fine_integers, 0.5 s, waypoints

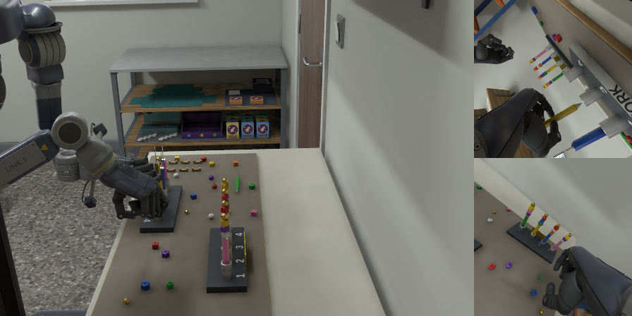R 423 -318 920, 0 0 -100, 100 1 0, 14, tips 17 26 106, 17 68 108, 7 44 74, -10 40 66, -21 39 59. L 421 -24 894, 87 48 -5, -48 87 -1, 1, tips 18 -34 106, 18 -57 108, 7 -45 63, -10 -43 56, -22 -41 51. Base. Camera 631 -1271 1462, -1 92 -39, 100 0 -3
42338,-31828,92005,-22121,-22298,-33,1437,1750,2644,10643,1718,6799,10805,651,4364,7381,-987,4008,6580,-2136,3879,5920,42096,-2363,89405,-4192,15791,3784,141,1764,-3435,10631,1847,-5684,10768,652,-4470,6281,-995,-4318,5587,-2169,-4137,5112,0,0,0

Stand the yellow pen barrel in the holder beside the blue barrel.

42290,-31823,91971,-22125,-22302,-33,1496,1747,2651,10642,1720,6802,10800,652,4371,7342,-992,4000,6584,-2112,3882,5923,42114,-2351,86785,-4203,15844,3727,61,1788,-4046,10383,1944,-5009,10375,653,-4472,6274,-1007,-4346,5559,-2112,-4069,5105,-54,44,2
